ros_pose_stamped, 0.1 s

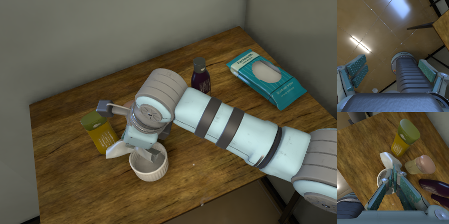R 574 -313 116, 49 -6 -87, 17 -97 17, 2. L 552 212 260, 0 0 -100, 0 -100 0, 120. Camera 312 -74 614, 34 -52 -78, -91 -39 -14
right_pose: {position: {x: 0.5736, y: -0.3126, z: 0.1164}, orientation: {x: 0.962, y: 0.102, z: 0.248, w: 0.060}}
right_gripper: {position: 0.0017}
left_pose: {position: {x: 0.5524, y: 0.2117, z: 0.2597}, orientation: {x: -1.000, y: 0.000, z: 0.000, w: 0.000}}
left_gripper: {position: 0.1200}

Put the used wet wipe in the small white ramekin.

right_pose: {position: {x: 0.5680, y: -0.3130, z: 0.0921}, orientation: {x: 0.960, y: 0.102, z: 0.251, w: 0.062}}
right_gripper: {position: 0.0000}
left_pose: {position: {x: 0.5520, y: 0.2118, z: 0.2600}, orientation: {x: -1.000, y: 0.000, z: 0.000, w: 0.000}}
